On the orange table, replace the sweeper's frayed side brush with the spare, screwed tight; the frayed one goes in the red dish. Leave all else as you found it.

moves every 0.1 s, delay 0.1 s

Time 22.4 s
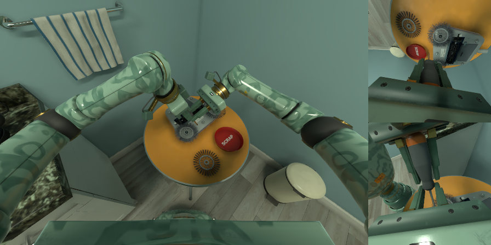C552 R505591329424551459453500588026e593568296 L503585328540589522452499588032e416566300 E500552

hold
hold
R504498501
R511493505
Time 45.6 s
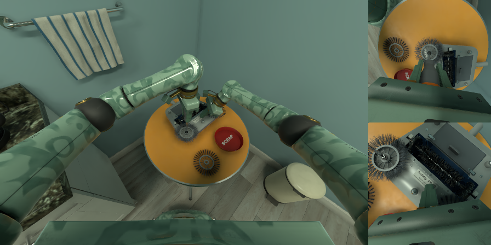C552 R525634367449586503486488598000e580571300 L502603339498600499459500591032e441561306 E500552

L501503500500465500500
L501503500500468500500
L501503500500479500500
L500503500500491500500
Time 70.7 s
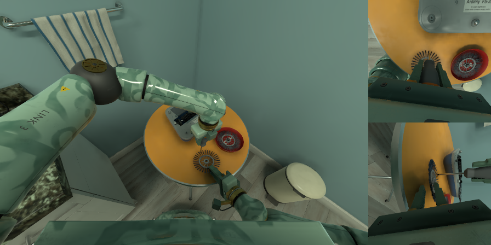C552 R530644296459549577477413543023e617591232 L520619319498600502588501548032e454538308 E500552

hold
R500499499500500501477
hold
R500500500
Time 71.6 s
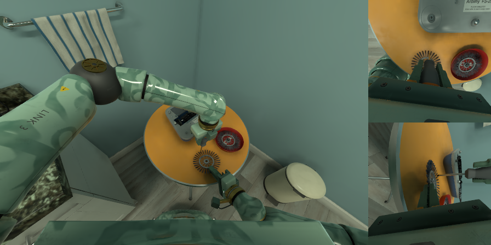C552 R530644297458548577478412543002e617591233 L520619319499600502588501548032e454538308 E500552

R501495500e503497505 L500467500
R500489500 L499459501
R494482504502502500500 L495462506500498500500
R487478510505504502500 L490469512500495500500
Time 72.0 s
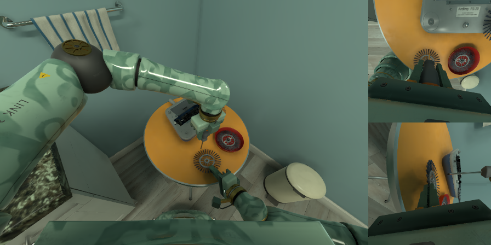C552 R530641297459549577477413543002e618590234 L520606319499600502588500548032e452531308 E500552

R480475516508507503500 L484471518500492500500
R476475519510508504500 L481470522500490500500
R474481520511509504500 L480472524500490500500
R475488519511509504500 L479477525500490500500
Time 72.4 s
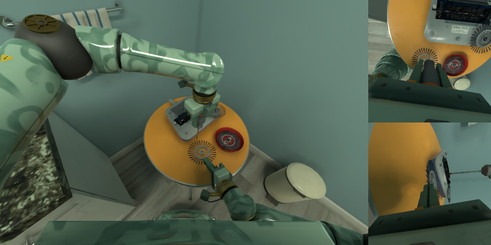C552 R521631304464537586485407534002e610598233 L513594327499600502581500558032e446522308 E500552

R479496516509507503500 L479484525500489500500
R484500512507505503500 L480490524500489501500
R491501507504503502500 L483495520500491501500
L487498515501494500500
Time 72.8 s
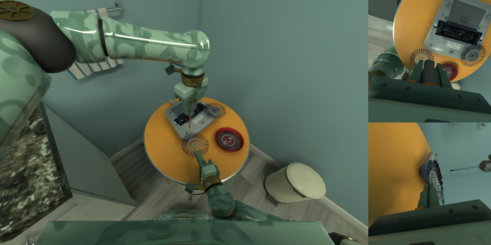C552 R513630310471525592492403524002e597606233 L505588337498600501572501570032e441519307 E500552

L492500508501496500500
hold
hold
hold
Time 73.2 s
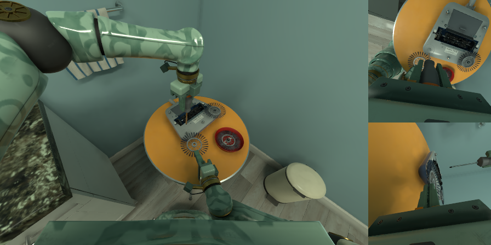C552 R513630310472525593493403524002e595607233 L502588340498600502568500573032e439519307 E500552

hold
R499500500
hold
hold
hold
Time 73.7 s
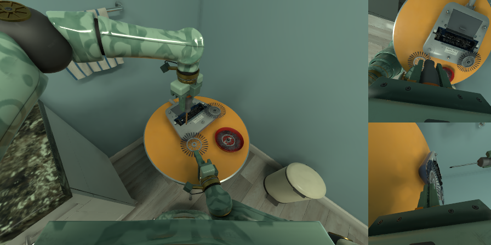C552 R513630310472525593493403524002e595607233 L502588340498600502568500573032e439519307 E500552

R497499506
R494500514e493503513
R490500522e489504519
R488500527
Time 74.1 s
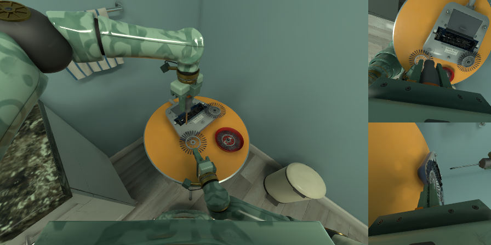C552 R511630314472525593493403523002e594608235 L502588340498600502568500573032e439519307 E500552

R487500528
R488500527
R489500523
R491500518
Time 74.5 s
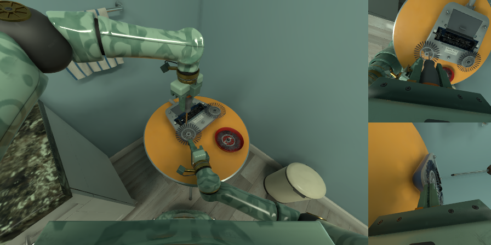C552 R506630326472525593493403523002e587610243 L502588340498600502568500573032e439519307 E500552

R495500510
hold
hold
hold
hold
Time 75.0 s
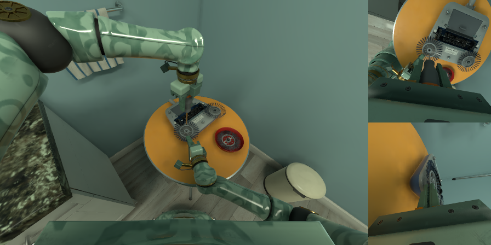C552 R504630329472525593493403524002e584610247 L502588340498600502568500573032e439519307 E500552

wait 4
R501500500
R501501500
R501503500
R500505499
R500505499
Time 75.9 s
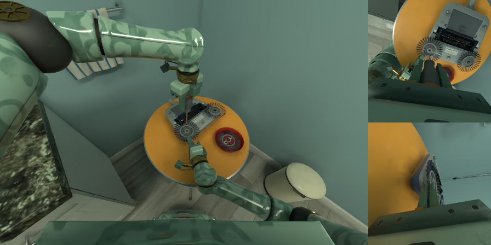C552 R504631330472525593492403523002e585610247 L502588340498600502568500573032e439519307 E500552

R500505499
R500499500
hold
R500499500
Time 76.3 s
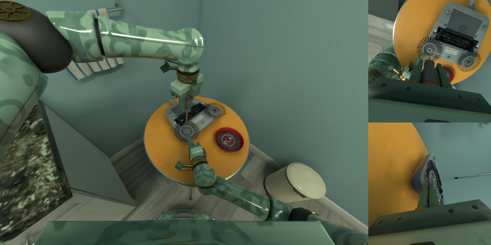C552 R504632330472523593493403522003e584610247 L502588340498600502568500573032e439519308 E500552

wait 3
R500499500
R500498499
hold
hold
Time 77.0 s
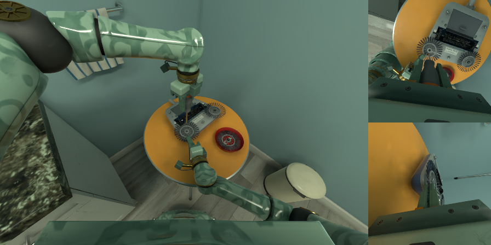C552 R504632329472525593492403524002e584610247 L502588340498600502568500573032e439519307 E500552

R499501500
R499503500
hold
R500501501
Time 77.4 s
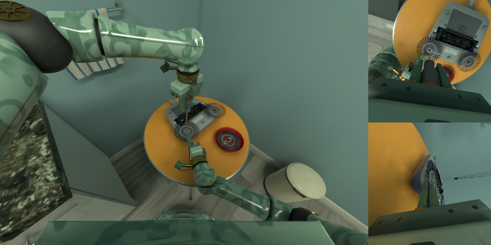C552 R504632329472525593493403523002e584610247 L502588340498600502568500573032e439519307 E500552

R499499500
R499499499
hold
R501500498
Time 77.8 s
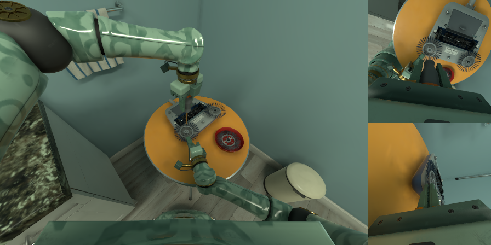C552 R504632330472525593492403524002e584610247 L502588340498600502568500573032e439519307 E500552

hold
R502499500
hold
R501499501
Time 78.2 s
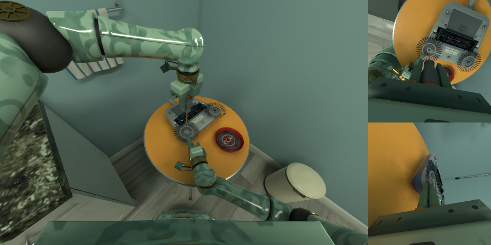C552 R504632329472525593493403524002e584610246 L502588340498600502568500573032e439519307 E500552

R500500501
R499500501
R499499500
R500499499
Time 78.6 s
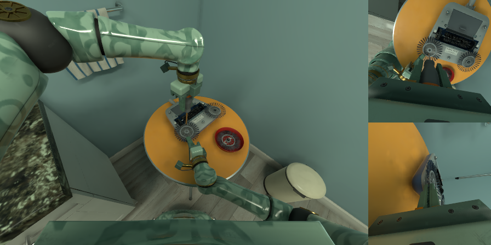C552 R504632330471525593492403524002e584610247 L502588340498600502568500573032e439519307 E500552

hold
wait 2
R500501499
R500502499
R500503499
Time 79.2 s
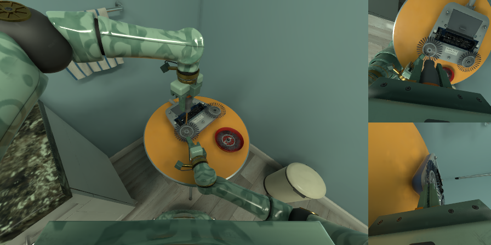C552 R504632329472525593492403523002e584610246 L502588340498600502568500573032e439519307 E500552

R499504500
R499504500
hold
hold
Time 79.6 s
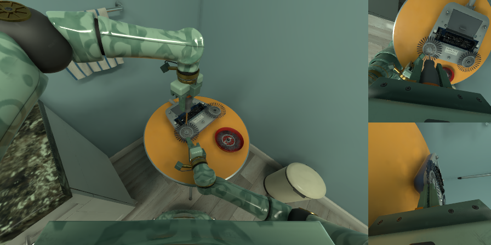C552 R504634330472524593493403523002e584610246 L502588340498600502568500573032e439519307 E500552

R500500499500500500515
hold
hold
hold
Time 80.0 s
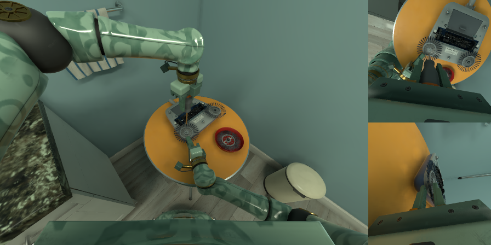C552 R504634329472524593493403523017e584610246 L502588340498600502568500573032e439519307 E500552

R501499499
R502498495
R503497490
R505496483
R506494479
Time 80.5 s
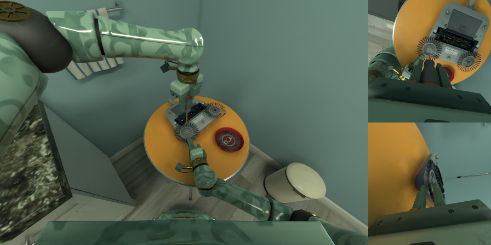C552 R505633327472524593493403523017e585610245 L502588340498600502568500573032e439519307 E500552

R506487480
R506483485499500500500 L499499498
R511486493494501500500 L495500493
R518491501489502501500e515493504 L489500486500499500500
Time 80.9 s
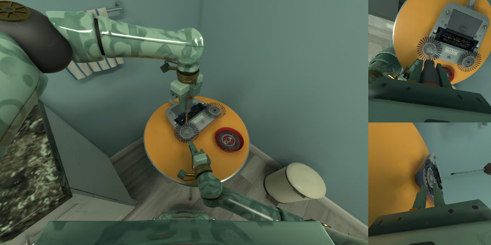C552 R507629320471525592493403524017e589610239 L502588340498600502568500573032e439519307 E500552

R526494504483502501500 L484500479
R532494506479503502503 L481500475500499500500
R533495505476504502500 L479501473499498500500
R532497506476505501500 L478501472
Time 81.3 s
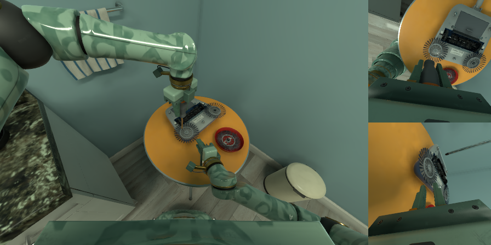C552 R517626321474545586495411545020e596606241 L496588332498600502567499574032e431516306 E500552

R532500506476505500500 L478501472499498500500
R532502507476506500503 L479500472
R531504507476507500500 L479500472499498500500
R531506508476507500500e506490524 L479501473
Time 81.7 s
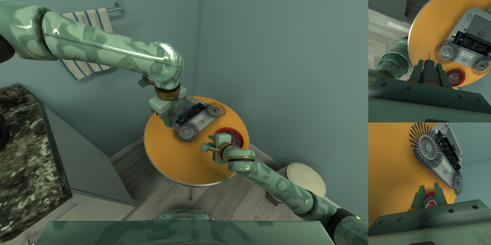C552 R531626324479571568501431572023e601602247 L487589321499600502566500576032e421513303 E500552

R530507508476508499500e504489526 L482501477
R529508509477508498500 L486500482500499501500
R528510510477508497500 L492500489
R528513510477508497504
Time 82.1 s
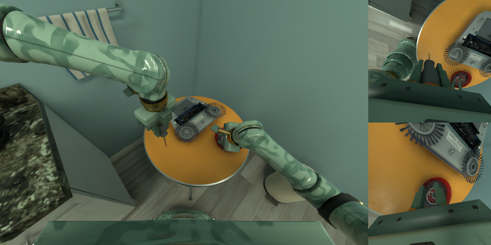C552 R544628328487590543509458590023e603598257 L480589311498600502564500577032e413511300 E500552

R527514511477509496500
R526515511478509496500
R522513510482508496500
R516511507486506496500
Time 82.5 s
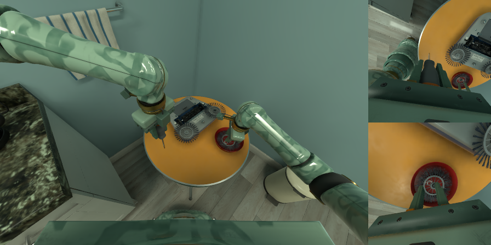C552 R555634333496599513520488597027e601593269 L479590310498600501564500577032e413510300 E500552

R508511504492503497500
R503511501
R501509499500500500500
R500505499
